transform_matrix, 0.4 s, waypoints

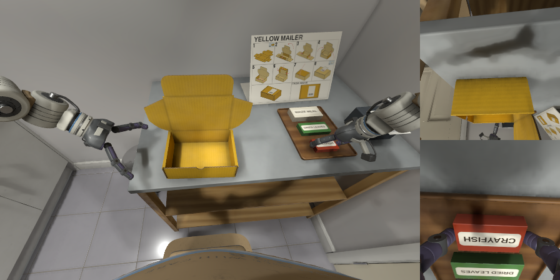R 411 -443 844, 34 1 -94, -1 100 0, 77, tips 0 -48 146, 0 46 147. L 409 187 885, -5 -70 -71, 100 -6 -1, 126, tips 0 93 133, 0 -93 134. Base. Head -5 52. Camera 102 -7 1304, 62 -5 -79, -8 -100 0
right matrix: -0.940 -0.015 0.341 0.411 -0.013 1.000 0.006 -0.443 -0.341 0.001 -0.940 0.844; gripper: 0.077; thumb: 0.000 -0.048 0.146; index: 0.000 0.046 0.147
left matrix: 0.038 0.998 -0.047 0.409 0.708 -0.060 -0.704 0.187 -0.706 -0.007 -0.708 0.885; gripper: 0.126; thumb: 0.000 0.093 0.133; index: 0.000 -0.093 0.134
base: 0.000 0.000 0.000
head: -0.079 0.901

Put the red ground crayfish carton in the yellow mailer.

right matrix: -0.940 -0.015 0.341 0.411 -0.013 1.000 0.006 -0.443 -0.341 0.002 -0.940 0.844; gripper: 0.061; thumb: 0.000 -0.041 0.146; index: 0.000 0.028 0.146
left matrix: 0.038 0.998 -0.047 0.409 0.707 -0.060 -0.704 0.187 -0.706 -0.007 -0.708 0.885; index: 0.000 -0.092 0.134
